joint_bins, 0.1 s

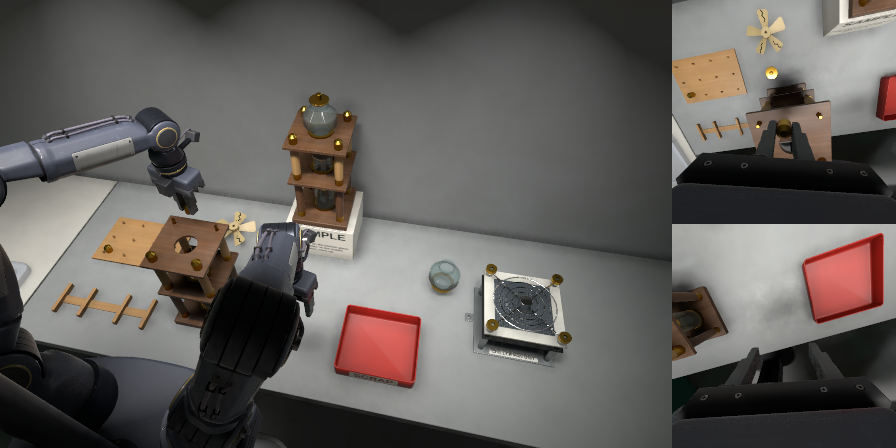R joints 15 3 14 124 -26 55 26, 328 -259 1051, 0 0 -100, -21 -98 0, 70. L joints -32 36 -4 77 -16 78 19, 482 30 1141, -1 1 -100, -26 -97 -1, 21. Torso joints 586. Base. Camera -116 -468 1887, 63 15 -77, 21 -98 -2

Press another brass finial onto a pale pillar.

128 128 128 128 128 128 128 162 124 134 132 121 127 133 121 0 128 128 128 128
